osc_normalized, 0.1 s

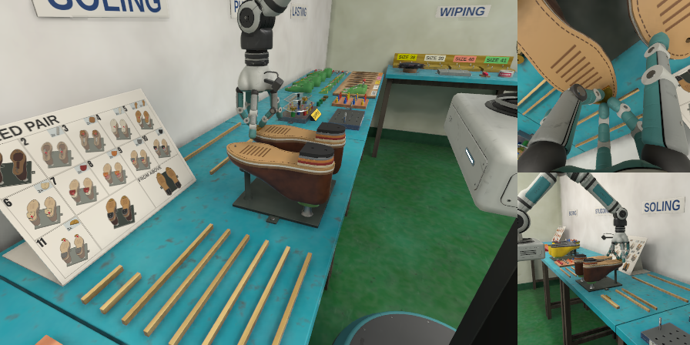R 597 -102 964, 0 0 -100, 100 -2 0, 12, tips 0 -12 145, 97 -31 142, 8 12 145, -9 13 146, -91 -29 145. Base. Camera 293 574 1209, 36 -80 -48, -92 -40 -1

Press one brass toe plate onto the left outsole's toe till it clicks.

[0.000, 0.000, 0.000, 0.000, 0.000, 0.000, 0.72, 0.000, -0.025, 0.006, 0.037, -0.012, -0.037, 0.012, 0.019, 0.007, -0.006, 0.019, 0.007, -0.012, -0.002, -0.009, 0.000, 0.000, 0.000]
